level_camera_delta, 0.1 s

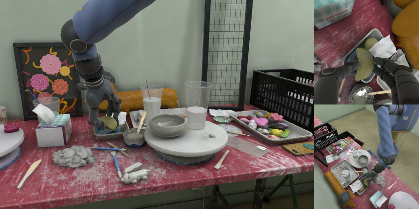R -188 330 841, 7 88 46, 48 -44 76, 38, tips 0 -31 177, 15 29 178, -15 29 178. Camera 409, 0 31 95, 100 0 0

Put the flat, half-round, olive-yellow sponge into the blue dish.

R500500500500500500498t500501500i500500500m500500499
